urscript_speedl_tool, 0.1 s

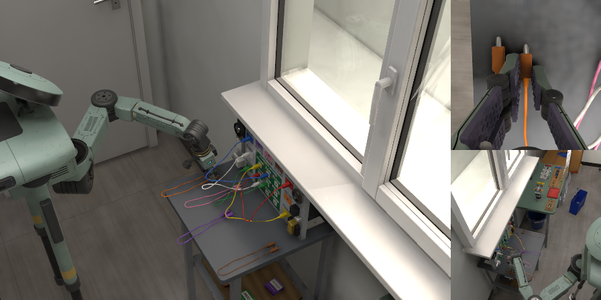R -75 1577 1572, 18 98 11, 52 0 -85, 11. Base. Camera 2361, -1 68 74, 100 1 0

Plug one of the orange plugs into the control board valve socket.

speedl(in_tool([-0.007, -0.002, -0.063, 0.00, 0.00, 0.00]), a=5)
rq_move(255)
set_base([0.000, 0.000, 0.00])
